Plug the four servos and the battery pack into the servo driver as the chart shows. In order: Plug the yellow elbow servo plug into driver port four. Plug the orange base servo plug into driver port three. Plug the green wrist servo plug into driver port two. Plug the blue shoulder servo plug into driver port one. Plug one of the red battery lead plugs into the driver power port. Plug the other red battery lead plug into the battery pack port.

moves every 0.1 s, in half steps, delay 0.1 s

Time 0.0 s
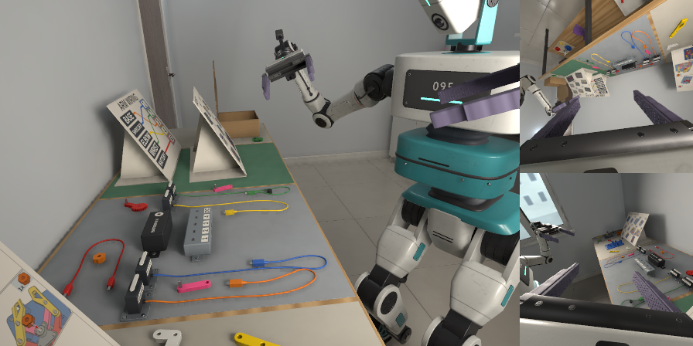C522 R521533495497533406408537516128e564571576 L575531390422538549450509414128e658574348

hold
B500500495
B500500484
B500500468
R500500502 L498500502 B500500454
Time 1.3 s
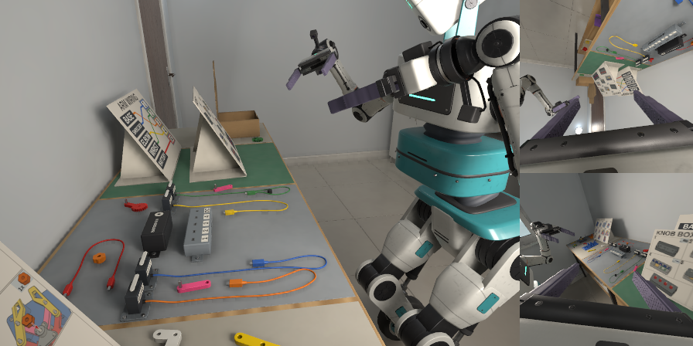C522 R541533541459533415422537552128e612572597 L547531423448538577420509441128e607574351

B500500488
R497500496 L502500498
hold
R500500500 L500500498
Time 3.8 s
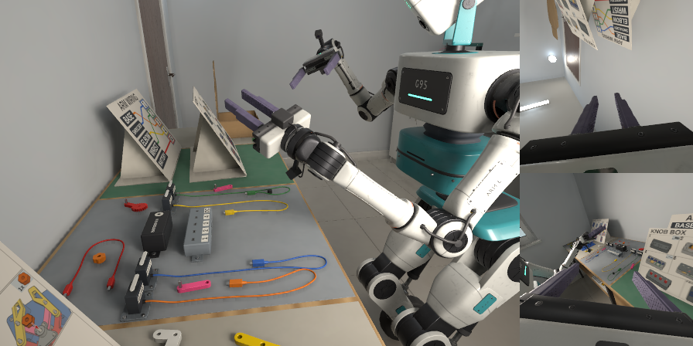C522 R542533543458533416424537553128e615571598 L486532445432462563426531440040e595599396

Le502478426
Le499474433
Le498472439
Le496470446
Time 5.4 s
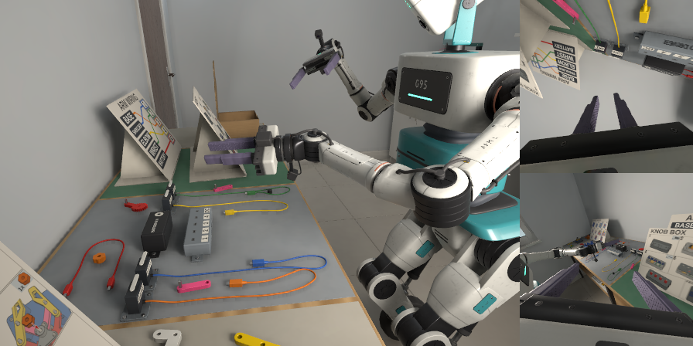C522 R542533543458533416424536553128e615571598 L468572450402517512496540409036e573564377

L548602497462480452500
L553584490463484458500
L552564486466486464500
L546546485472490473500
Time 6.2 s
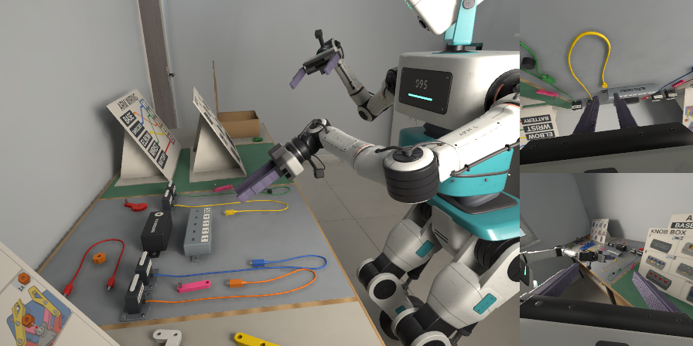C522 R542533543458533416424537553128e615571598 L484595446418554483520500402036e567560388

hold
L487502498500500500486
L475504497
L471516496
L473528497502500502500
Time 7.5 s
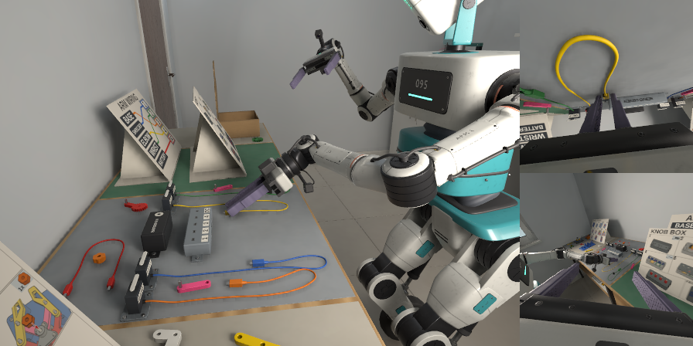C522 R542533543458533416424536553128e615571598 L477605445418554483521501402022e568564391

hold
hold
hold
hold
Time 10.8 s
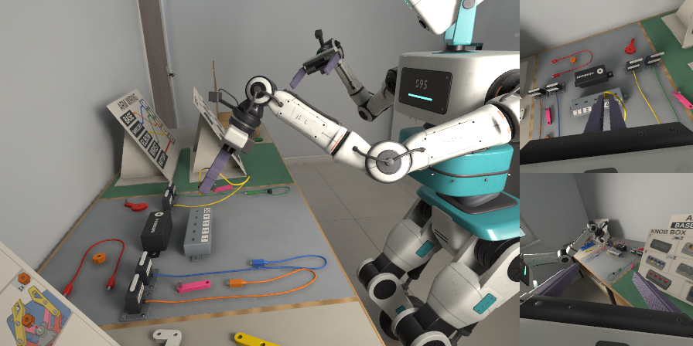C522 R542533543458533416424536553128e615571598 L464585430445583494492502600012e565563414

L484544493
L491530496
L496514499
hold
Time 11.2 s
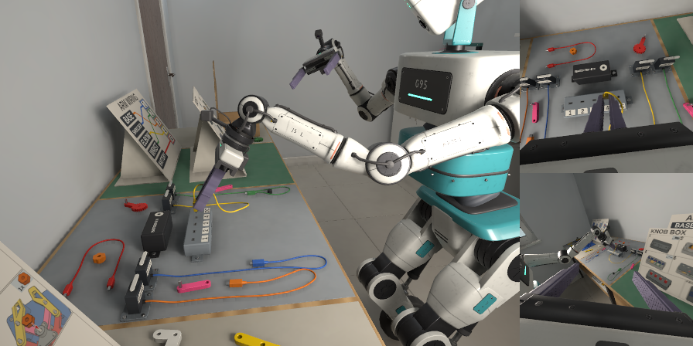C522 R542533543458533416424537553128e615571598 L461594428445584494488500599012e565564414

L500500500
hold
hold
L500504498500500498500
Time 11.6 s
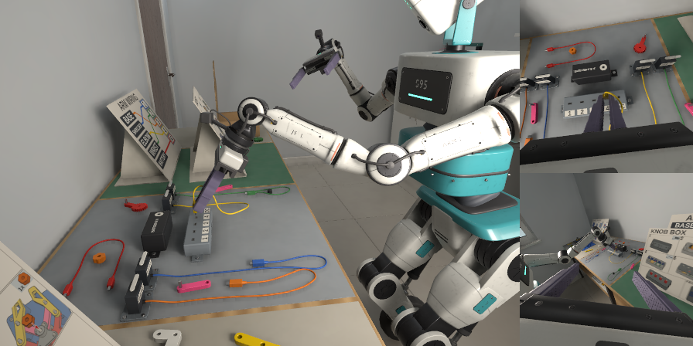C522 R542533543458533416424537553128e615571598 L460594428445583494489500599012e565564414

L500508498
L500508500
L500508500
L500506500
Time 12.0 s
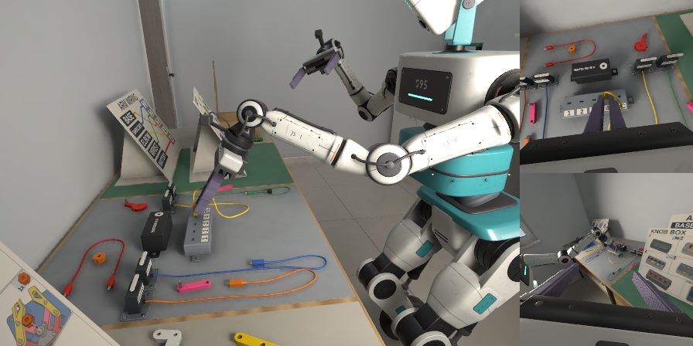C522 R542533543458533416424537553128e615571598 L460595428446584494489500599012e565564414

L500506500
L500506500
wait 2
L500510498
L500514498
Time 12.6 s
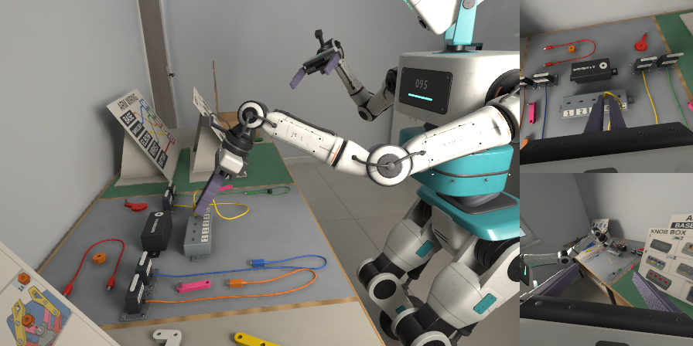C522 R542533543458533416424536553128e615571598 L460596428446584494489500599012e566565414

L500520498
L500524498
L500528498
L500528498
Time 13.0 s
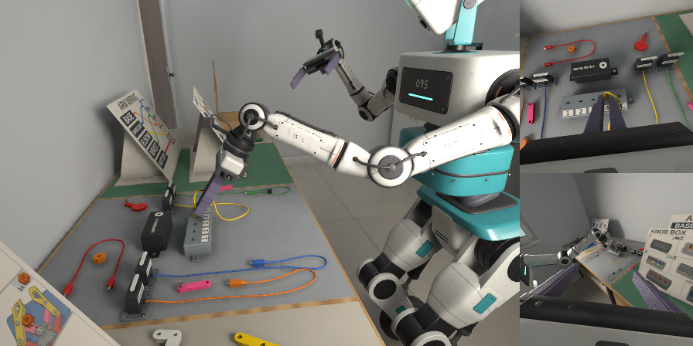C522 R542533543457533416423536553128e615571598 L461596428445583494489500599012e566566414

L500528498
L500520498
L500512498
L500504498
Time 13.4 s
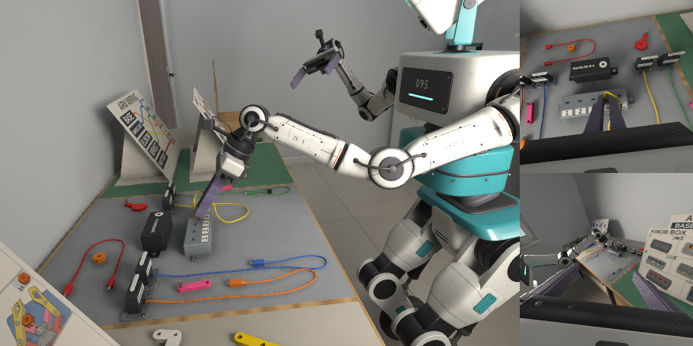C522 R542533543457533416423536553128e615571598 L461597428445583494489500599012e566566414

L500500498
L500496498
hold
hold
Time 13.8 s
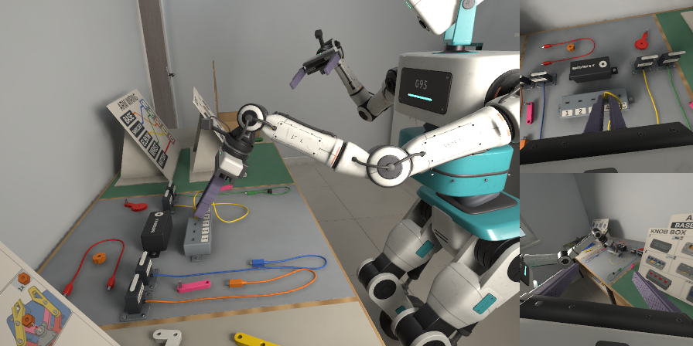C522 R542533543458533416424537553128e615571598 L460597428446584494489500599012e566565414

L500496498500500500510
hold
hold
hold
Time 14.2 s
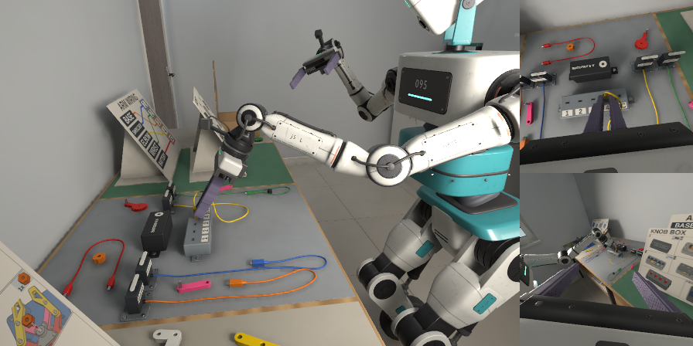C522 R542533543458533416424537553128e615571598 L460597428446584494489500599022e565565414

hold
hold
L500500502
hold
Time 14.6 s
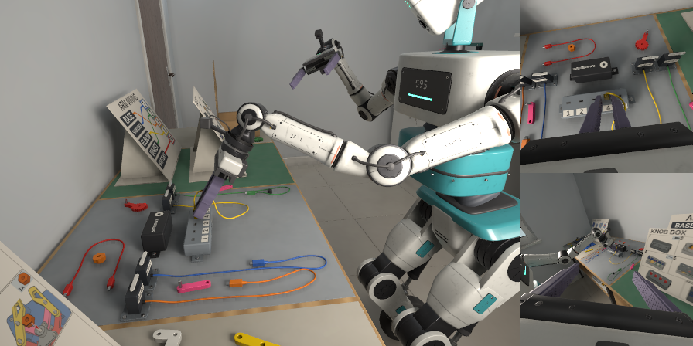C522 R542533543458533416424537553128e615571598 L460597428446584494489500599022e565565414

hold
hold
L508486500
L520472500
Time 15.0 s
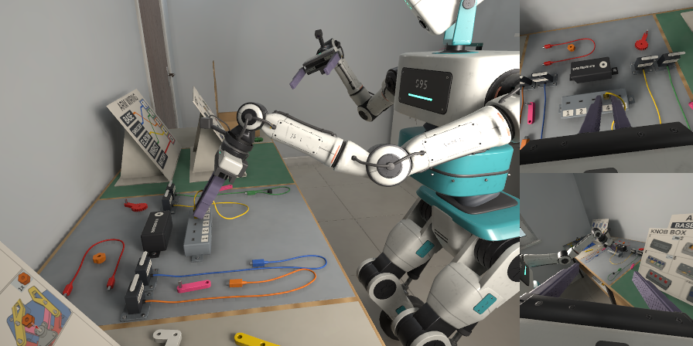C522 R542533543458533416424537553128e615571598 L461596428446584494489500599022e566565414

L530458496496504501500
L537452491492512502500e505514475
L536458485478534502500
L532470477464554503500
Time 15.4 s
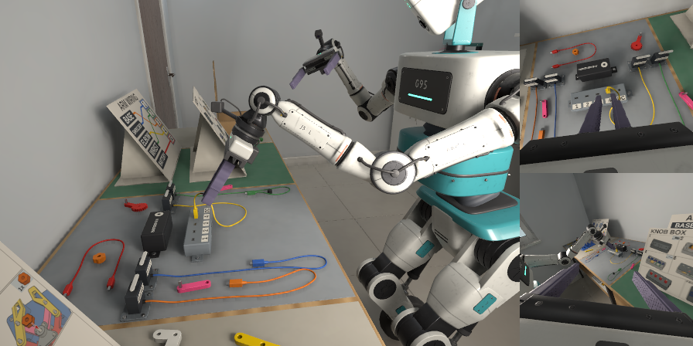C522 R542533543458533416424537553128e615571598 L468587427444583494496505600022e567568410

L526478475456564505500
L521484473452566505500
L521488471450566506500
L523488469450564506504
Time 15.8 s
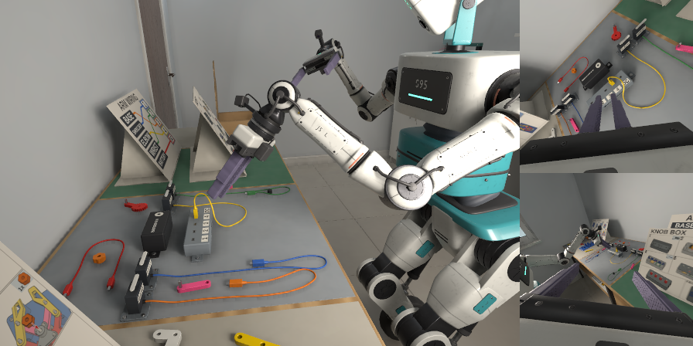C522 R542533543458533416423537553128e615571598 L474582420437578494546543578022e571572395

L522492467450562504500
L521494463448562504507
L523494459446560506500
L522496457446558506500
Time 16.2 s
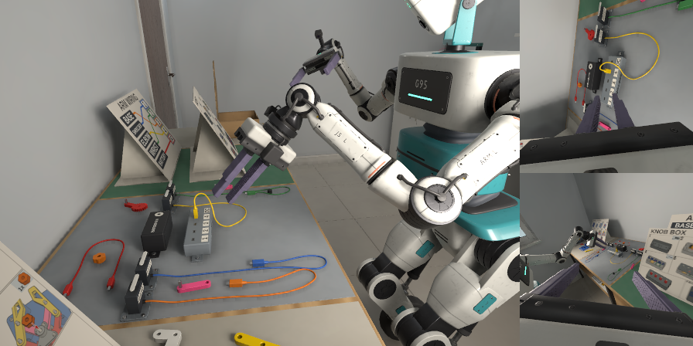C522 R542533543458533416424537553128e615571598 L478580413432573495568565534029e575573383

L522500455446558504500
L521502453444558505505
L523504451442556507500
L523506451440554508500
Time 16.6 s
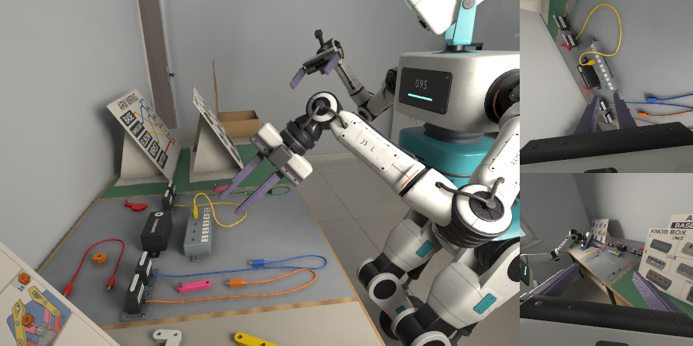C522 R542533543458533416423537553128e615571598 L484580402426567495564569465034e587570363

L521510451440552506500
L519512449440552506500
L517514450438552508500
L517518450436550508503
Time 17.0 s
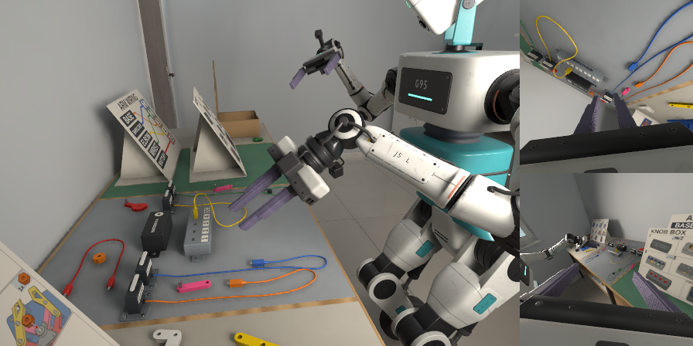C522 R542533543458533416424537553128e615571598 L489583391420560496536542417034e600564349

L514526446438546506500
L514534444442542505500
L508544449460528504500
L504548458480514502500
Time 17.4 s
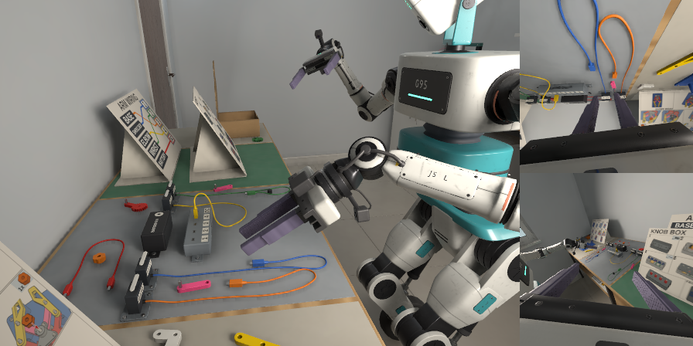C522 R542533543458533416423537553128e615571598 L491590379417555496507504400037e611560342

L497544474492506502500
L495534487
L497520496
L498506500
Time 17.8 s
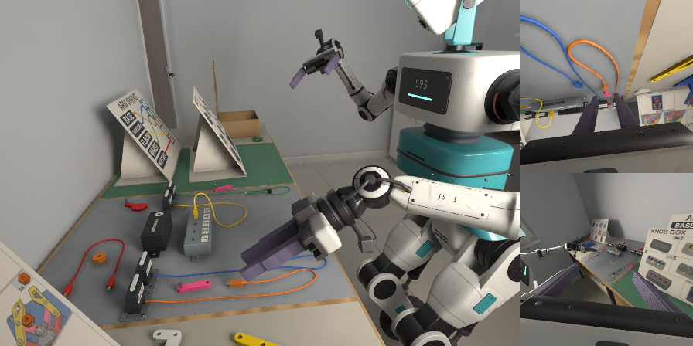C522 R542533543458533416424537553128e615571598 L491598375416554497504500400037e614561341

hold
hold
L492506500500500500485
L482516500
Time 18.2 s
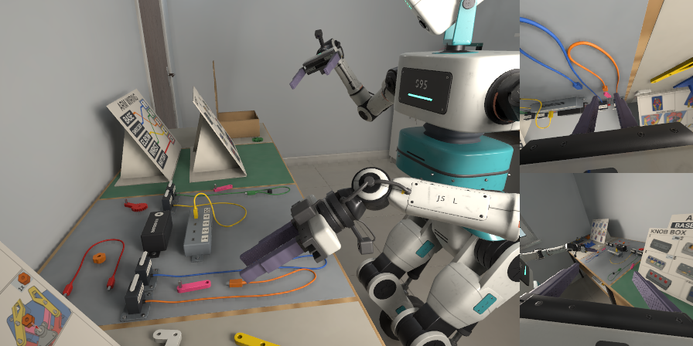C522 R542533543458533416424536553128e615571598 L490599375416554497504501400037e613562342

L480522500498502500500
L484524499
L492520500
L496516501
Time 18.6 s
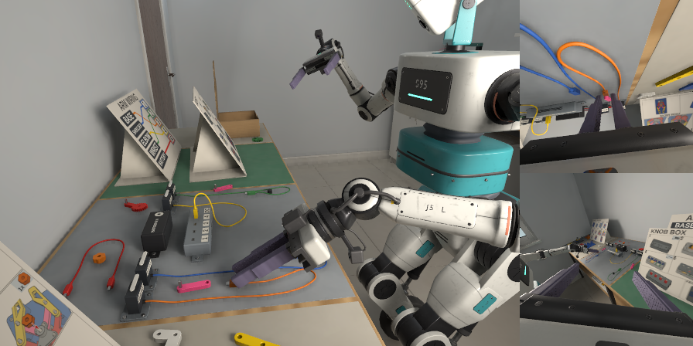C522 R542533543458533416424537553128e615571598 L486604375416554497503500400022e611564344

L498510500
hold
hold
L500500500500500498478
hold
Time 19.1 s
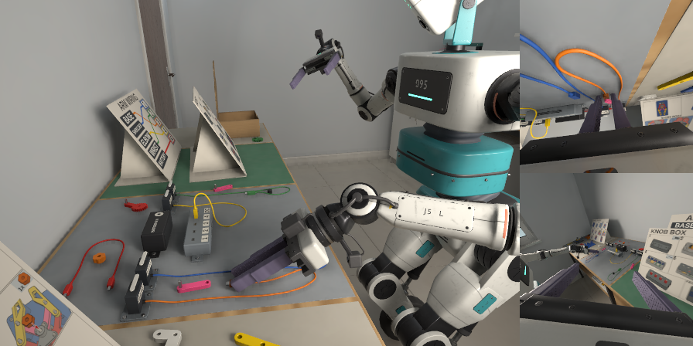C522 R542533543458533416424537553128e615571598 L486605375416554497503500400022e610564344

hold
hold
hold
hold
L500484500
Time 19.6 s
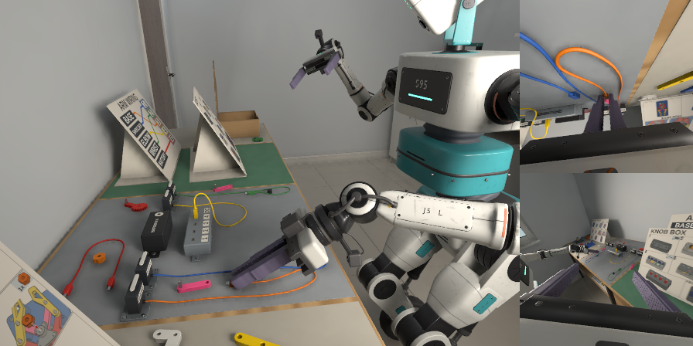C522 R542533543458533416424537553128e615571598 L486605375416555497503499400012e610564344

L498464502
L496446509502498500500
L491436518510494500500
L489436529532478496500
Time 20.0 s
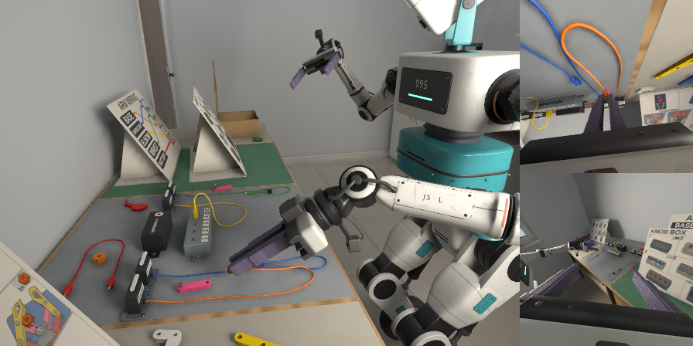C522 R542533543458533416424537553128e615571598 L485594377416555497505503400012e608561344

L487442535552462494500
L485456536562454492500
L486468531566452493500
L485476529564448494500
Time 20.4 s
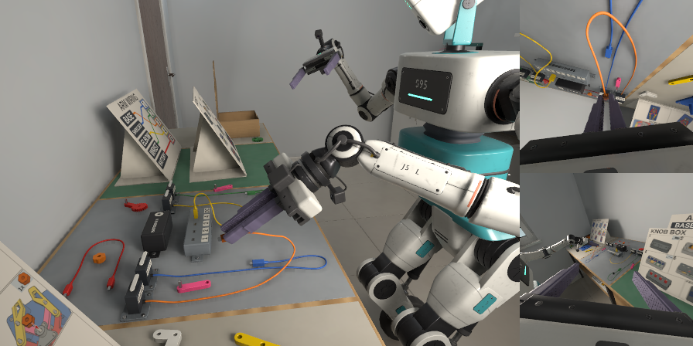C522 R542533543458533416424537553128e615571598 L482583385421561497537544418012e598563350

L486480531562446492500
L484482534562446492500
L483484536562444494500
L483488536560442494500
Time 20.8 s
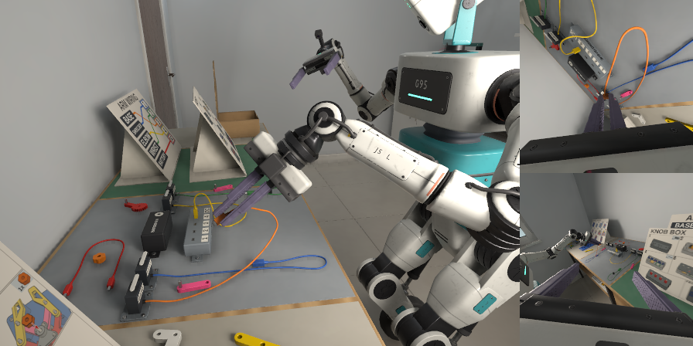C522 R542533543458533416424536553128e615571598 L479579392426567496565570470012e587566360

L483490536558442493500
L483492538556442493500
L483496538556440495500
L483500536554438496500
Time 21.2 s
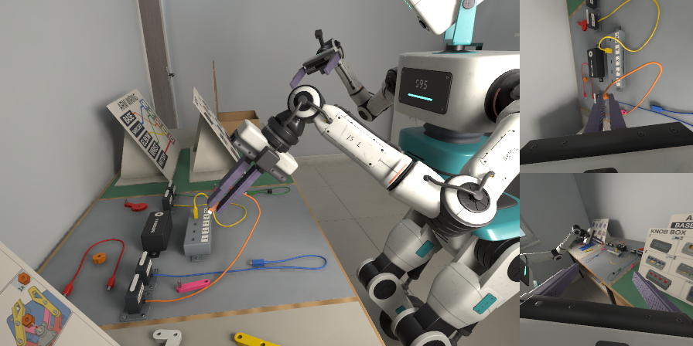C522 R542533543458533416424536553128e615571598 L475578400432573495568566532012e577568373

L480502534554436494500
L480504534552436494500
L482506534550436494500
L482510534550434494500
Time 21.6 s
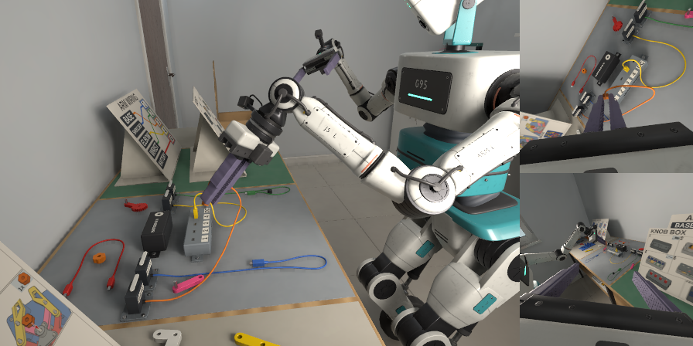C522 R542533543457534416424536553128e615571598 L471579408439579494541538583012e570567388

L482514534548432495500
L478522535544434495500
L475530538540440496500
L474542534524462499500
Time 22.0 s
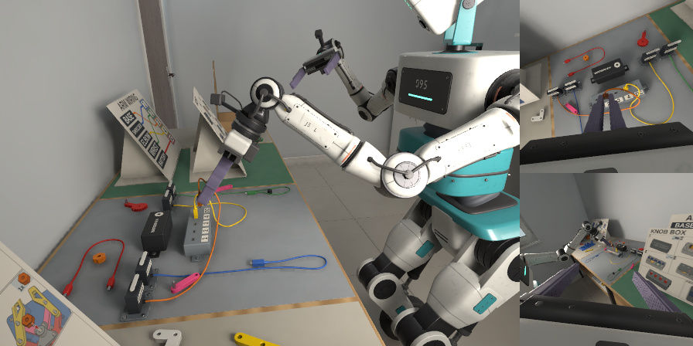C522 R542533543457534416424536553128e615571598 L466584416445584494495505600012e566564402

L474548525508486500500
L480542514502496502500
L489530504
L496516503
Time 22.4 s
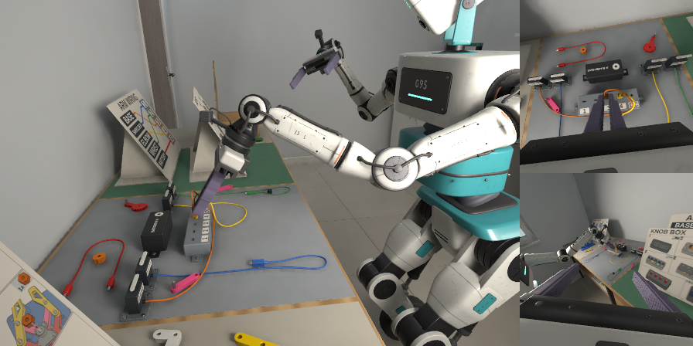C522 R542533543458533416424537553128e615571598 L462592420446584493488501599012e565564406

hold
L500500500
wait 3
L500504500502502500500
L500508500
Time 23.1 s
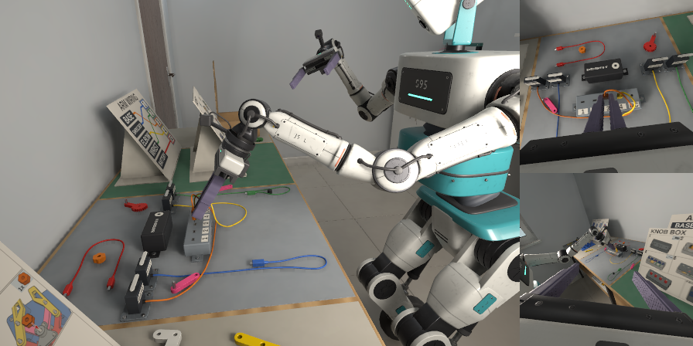C522 R542533543458533416424537553128e615571598 L461594420445583493489500599012e566565406

L500510500
L500508500
L500506500
L500508500
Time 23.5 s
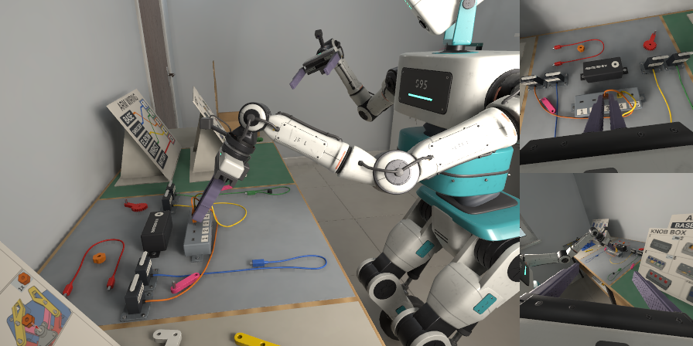C522 R542533543458533416424537553128e615571598 L461595420445584494489500599012e566566406

hold
hold
L500510498
L500516498
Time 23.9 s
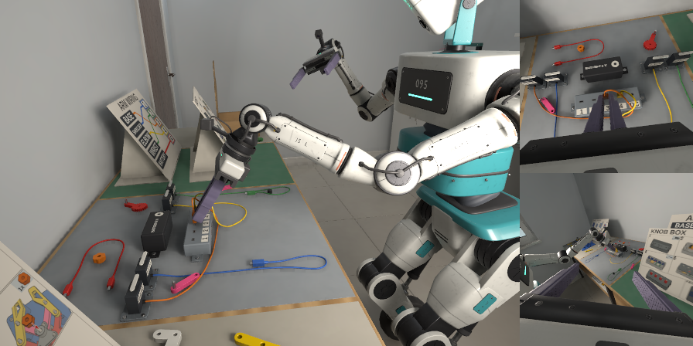C522 R542533543458533416424536553128e615571598 L461596420445583494489500599012e566567406

L500520498
L500524498
L500528498
L500528498
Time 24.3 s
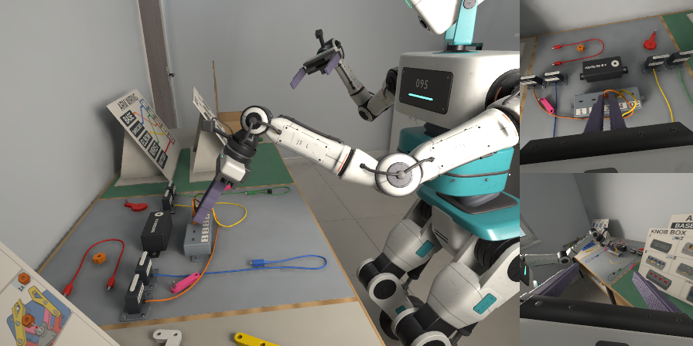C522 R542533543457533416423536553128e615571598 L462597420444583494489500599012e567568406

L500526498
hold
L500514498
L500506498
L500500498
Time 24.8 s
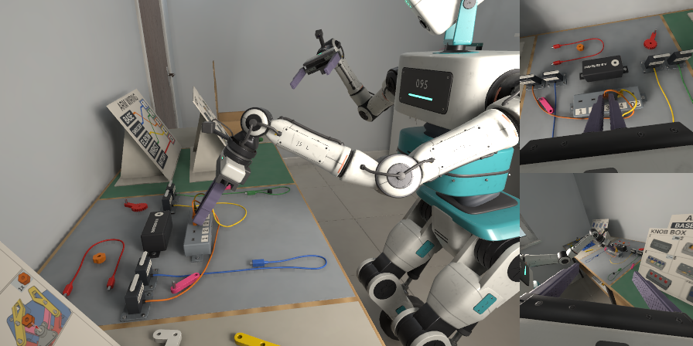C522 R542533543458533416424537553128e615572598 L461597420445583494489500599012e567568406

L500498498
L500496498
hold
hold
L500496498500500500510
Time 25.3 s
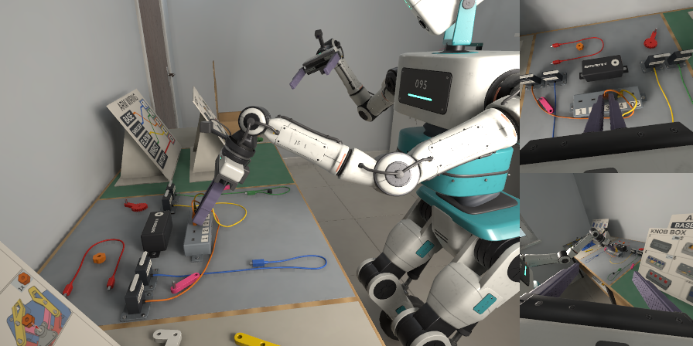C522 R542533543458533416424537553128e615571598 L461597420446584495489499599012e566567406

hold
hold
L500496498498498500500
hold
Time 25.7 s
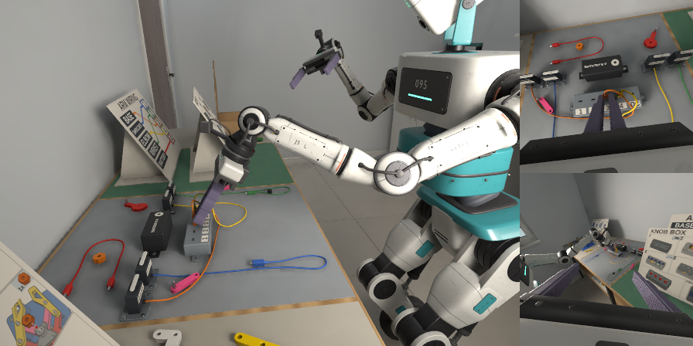C522 R542533543458533416424537553128e615571598 L461597420446584495489499599018e566567406

L500500502
hold
hold
hold
L509488502
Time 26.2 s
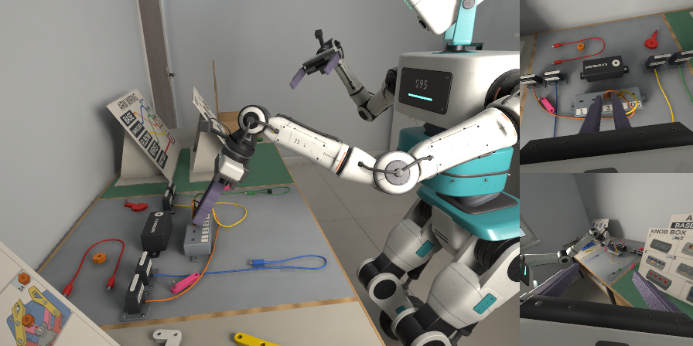C522 R542533543458533416424537553128e615571598 L461597420446584494489500599022e566566406

L519472504
L530460508498504500500
L538454515494510501500
L537458521478530502500
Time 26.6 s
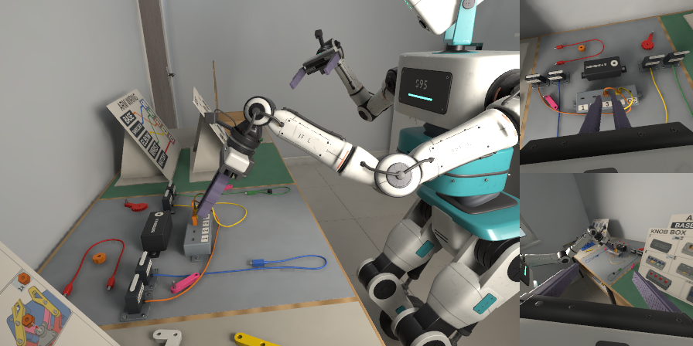C522 R542533543458533416424537553128e615571598 L465591421445583494490500600022e567568405

L533468524462550503500
L528478527456560503500
L524484528452564503500
L524486530450564504500
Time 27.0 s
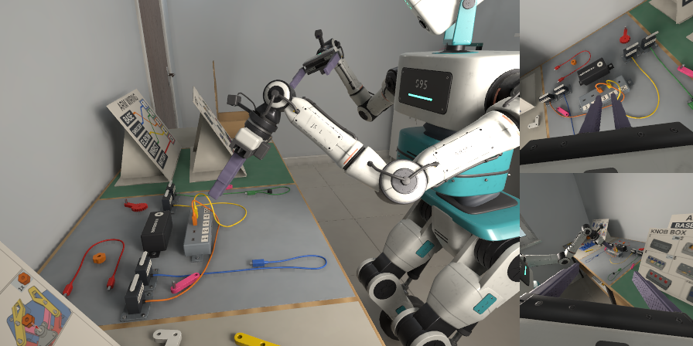C522 R542533543458533416424537553128e615571598 L473583427440580493528530591022e569570400

L525490532449560502503
L523492536449560502500
L524492538448560504507
L524494540446558504500
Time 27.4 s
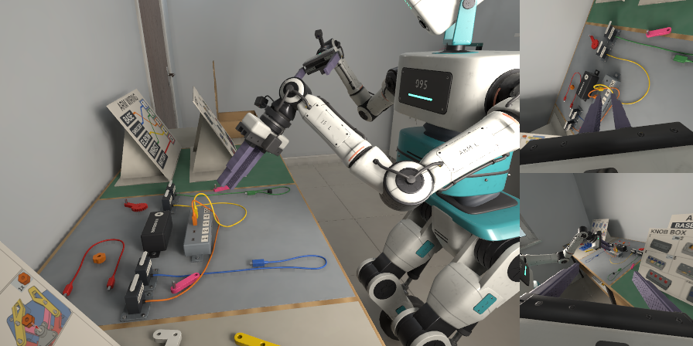C522 R542533543458533416424537553128e615571598 L478581434435575492559557557022e569570396

L525496544445556502510
L526500548445554501500
L524502550443554501500
L524504550441554501500
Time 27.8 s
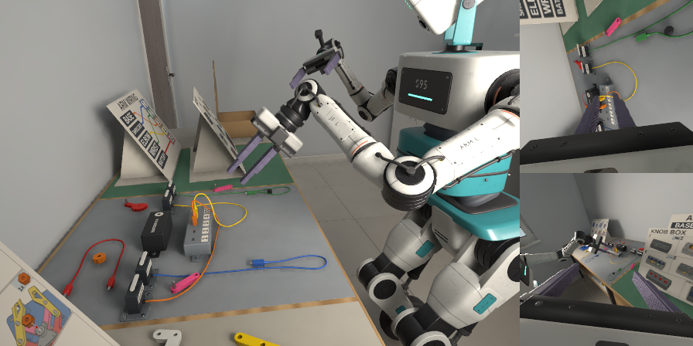C522 R542533543458533416424537553128e615571598 L485580445428569490570571491032e568565393

L524506550441552501504
L524508552441552501500
L523512553439550502500
L520516551439548500500
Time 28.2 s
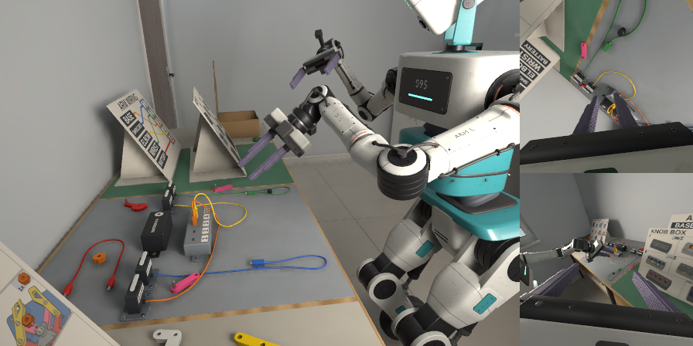C522 R542533543458533416424537553128e615571598 L490582456423563489553554435036e565559396

L520518549437548500500
L518526551439546500500
L517534556443540501500
L512542549461526499500
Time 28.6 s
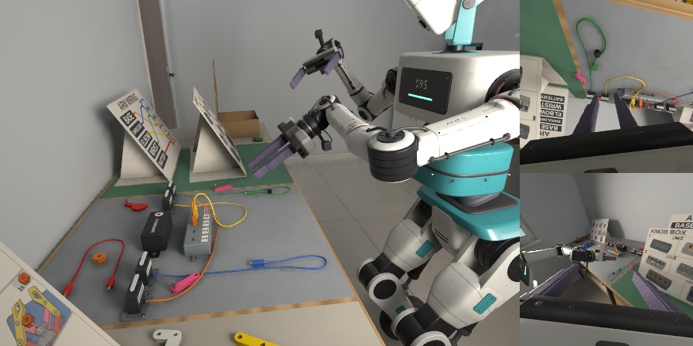C522 R542533543458533416424536553128e615571598 L494587468418556488523514404036e562553403

L506548540482512500500
L500546522494506499500
L496534509
L496518503
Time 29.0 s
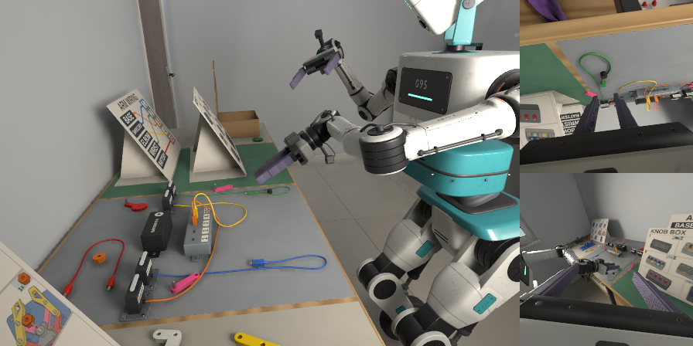C522 R542533543458533416424537553128e615571598 L495597475417554488514499401036e562556409

hold
hold
hold
L492506500500498500486
